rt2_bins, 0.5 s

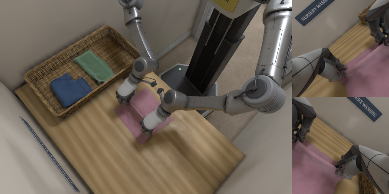R 657 52 70, 4 0 -100, 100 6 4, 0, tips 17 41 135, 26 53 135, 7 53 136, -11 52 132. L 653 226 70, 4 0 -100, -100 1 -4, 0, tips 17 -41 135, 27 -54 136, 7 -54 136, -12 -52 131. Base. Camera 917 476 1089, -31 -34 -89, -80 60 6

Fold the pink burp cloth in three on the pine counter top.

0 110 128 140 129 120 128 255 128 128 128 128 128 128 128 128 128 128 128 128 110 128 140 129 121 128 255 128 128 128 128 128 128 128 128 128 128 128 128 128 128 128
